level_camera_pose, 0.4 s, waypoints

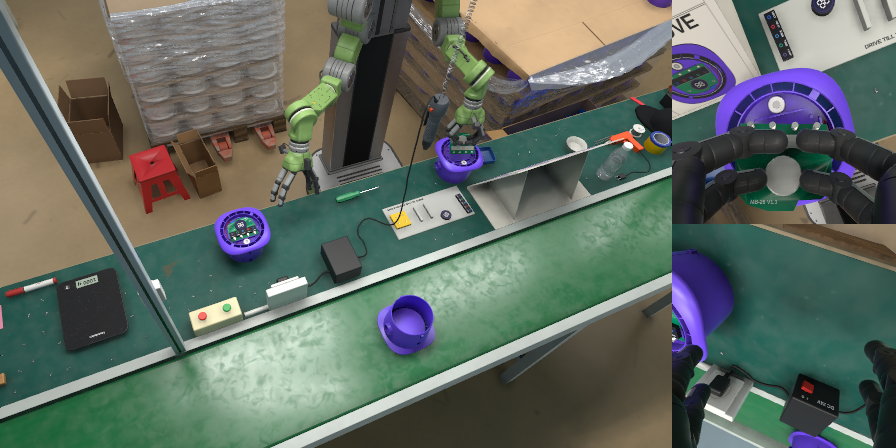R -30 1265 917, -3 89 -45, 75 32 58, 126, tips 18 -74 147, 18 74 147, -18 74 147, -18 -74 147. L 532 1250 1149, 6 97 -24, -100 6 -1, 5, tips 18 16 127, 18 -6 124, -18 -20 130, -18 20 130. Base. Camera 1400, 6 84 54, 100 -8 0
R492816479497589455575532558126t500500500i500500500m500500500r500500500 L633812537506597476400506499005t500500500i500500500m500500500r500500500 B500500500

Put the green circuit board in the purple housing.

L634820539511597477402506479007t500501500m500515492r500486492
